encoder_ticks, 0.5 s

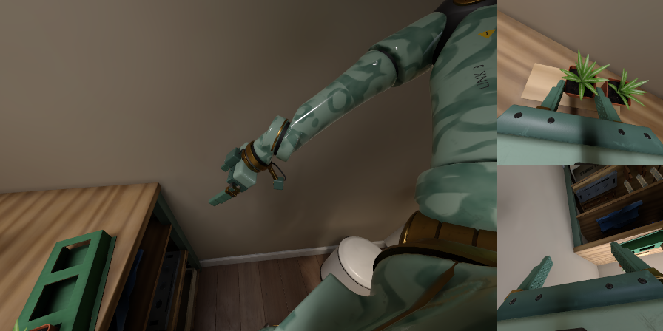R joints -29 132 26 136 52 -20 69, 464 -150 96, 46 52 -72, -76 65 -1, 110. L joints 109 55 -107 77 87 -109 -41, 600 555 93, 14 70 -70, 98 -18 1, 55. Torso joints 249. Base. Camera 174 -46 429, 62 -41 -67, -56 -83 0
1719,3555,2347,3601,2635,1822,2830,110,3287,2676,835,2921,3040,805,1584,55,249,0,0,2048

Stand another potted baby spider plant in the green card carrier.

1708,3552,2351,3599,2629,1819,2831,110,3396,2656,786,3146,3258,570,1866,52,251,0,0,2048
